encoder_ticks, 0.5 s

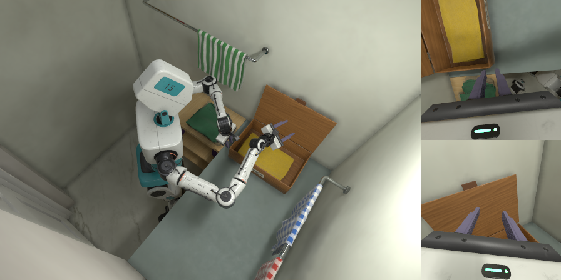R joints 93 43 -81 92 48 -36 -114, 722 -124 1182, 88 40 -27, 30 -89 -35, 66. L joints 98 0 -83 92 85 -100 41, 421 -63 1009, 23 6 -97, -74 -64 -22, 26. Torso joints 355. Base. Camera 93 -759 2303, 15 49 -86, 98 -21 5
3103,2538,1127,3099,2598,1634,756,66,3163,2046,1098,3092,3014,908,2519,26,355,0,0,2048

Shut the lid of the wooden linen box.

3123,2462,1071,2958,2616,1861,589,71,3162,2055,1101,3126,3066,911,2554,26,355,0,0,2048
